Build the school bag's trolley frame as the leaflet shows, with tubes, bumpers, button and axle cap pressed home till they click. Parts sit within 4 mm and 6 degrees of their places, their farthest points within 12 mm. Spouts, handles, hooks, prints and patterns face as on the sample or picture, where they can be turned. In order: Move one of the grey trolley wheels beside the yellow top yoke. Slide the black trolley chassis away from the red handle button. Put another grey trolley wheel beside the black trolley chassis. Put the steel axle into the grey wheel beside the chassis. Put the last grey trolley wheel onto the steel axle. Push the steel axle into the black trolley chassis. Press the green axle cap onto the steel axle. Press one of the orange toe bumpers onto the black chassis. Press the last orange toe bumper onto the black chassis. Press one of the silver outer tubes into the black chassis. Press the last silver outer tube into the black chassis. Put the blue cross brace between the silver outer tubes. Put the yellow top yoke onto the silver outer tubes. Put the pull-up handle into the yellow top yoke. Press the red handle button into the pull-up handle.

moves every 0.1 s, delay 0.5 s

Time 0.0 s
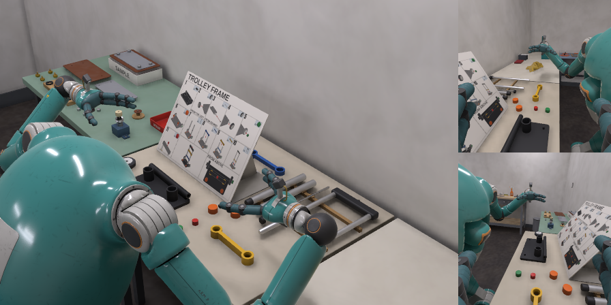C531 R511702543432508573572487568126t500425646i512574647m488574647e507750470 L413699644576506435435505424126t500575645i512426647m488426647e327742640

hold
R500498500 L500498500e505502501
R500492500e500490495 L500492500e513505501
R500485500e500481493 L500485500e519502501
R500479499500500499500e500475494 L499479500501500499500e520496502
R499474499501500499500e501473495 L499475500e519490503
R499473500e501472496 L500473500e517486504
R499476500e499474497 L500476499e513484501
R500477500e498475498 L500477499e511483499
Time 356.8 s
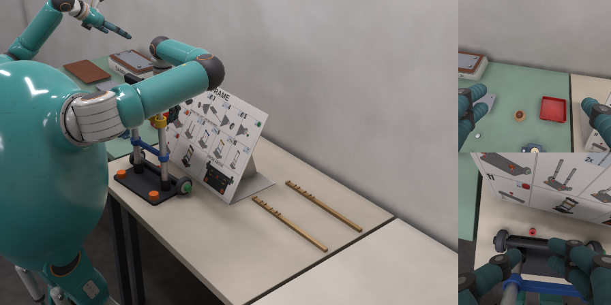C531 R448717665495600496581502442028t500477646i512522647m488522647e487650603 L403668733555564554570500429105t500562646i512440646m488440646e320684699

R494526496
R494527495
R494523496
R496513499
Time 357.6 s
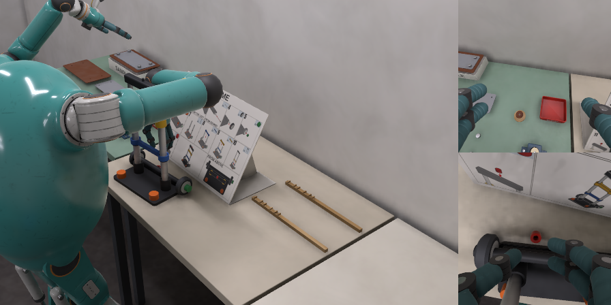C531 R442742661494600496580503441028t500477646i512522647m488522647e485663605 L403668733554564554570500429105t500562646i512440646m488440646e320684699

R501519499
R501523499
R500522499
R500518499
R500514500
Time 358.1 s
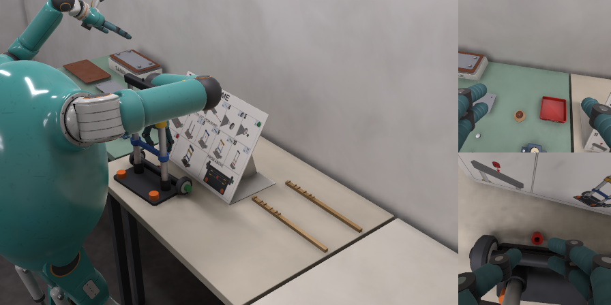C531 R442744661494600496580503441028t500477646i512522647m488522647e485665605 L403668733555564554570500429105t500562646i512440646m488440646e320684699

R500511500
R500509500e498502502
R500505500
R500502500
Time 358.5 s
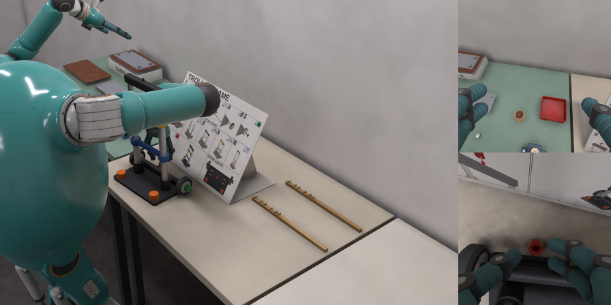C531 R442753661494600496580502441028t500477646i512522647m488522647e483671605 L403668733554564554570500429105t500562646i512440646m488440646e320684699

hold
hold
R501501500t500505500i500495500m500494500
hold
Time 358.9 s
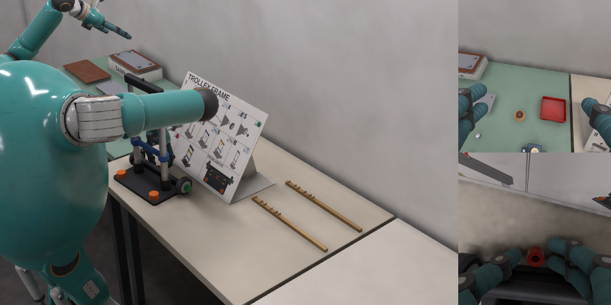C531 R442759661494600496580502441028t500477646i512522647m488522647e482673605 L403668733554564554570500429105t500562646i512440646m488440646e320684699

R501501500t500505500m500494500
Rt500504500i500495500m500496500
Rt500501500i500498500m500499500
Rt500505498i500497499m500496498
Rt500511496i500492498m500491497
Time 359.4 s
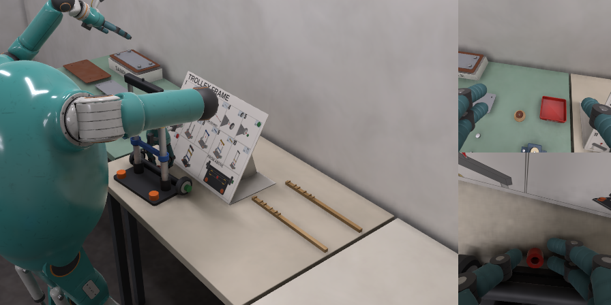C531 R442759661494600496580502441025t500479646i512521646m488520647e482673605 L403668733554564554570500429105t500562646i512440646m488440646e320684699

Rt500516493i500488496m500487495
Rm500487495
Rt500511496m500486495
R500499499t500506498i500500501m500488496
